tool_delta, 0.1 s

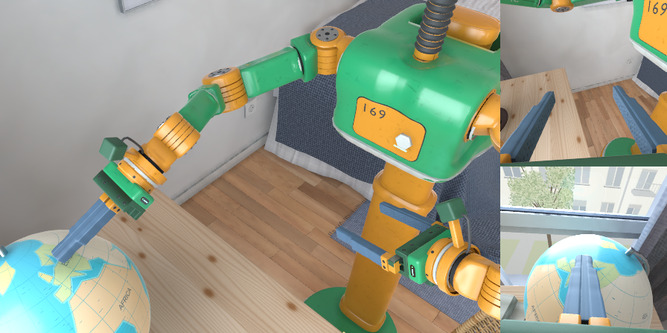R -256 531 380, -67 42 -62, -68 -1 73, 0. L 186 555 457, -50 38 78, 84 -2 55, 80. Camera 1673, 1 69 72, 100 -1 0

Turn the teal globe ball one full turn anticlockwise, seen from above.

R494479512501500500500 L500500499500500500500
